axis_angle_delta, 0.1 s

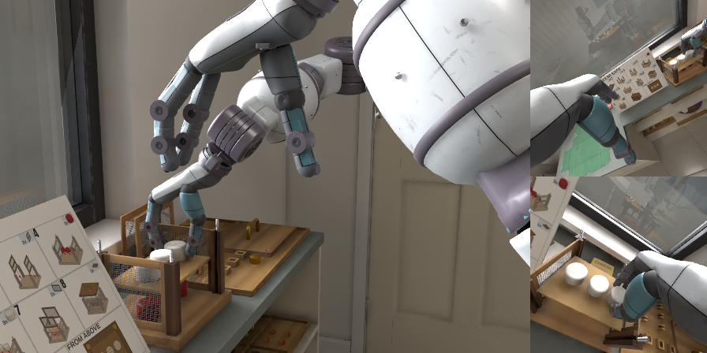R 763 78 127, 1 3 -100, 100 -3 0, 38, tips 20 28 153, 33 86 155, 9 86 155. L 459 546 411, 0 1 -100, -100 2 0, 119, tips 21 14 152, 30 -130 154, 6 -130 154. Base. Camera 230 1171 543, 30 -93 -23, -95 -31 0

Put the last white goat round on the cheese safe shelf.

right position: 0.0 0.0 -0.2; rotation: -0.54 0.83 -0.17 0.1; gripper: 4.0; thumb: 0.0 0.0 0.0; index: 0.0 0.2 0.0; middle: 0.0 0.2 0.0
left position: 0.1 0.0 0.0
base: 0.0 0.0 0.0
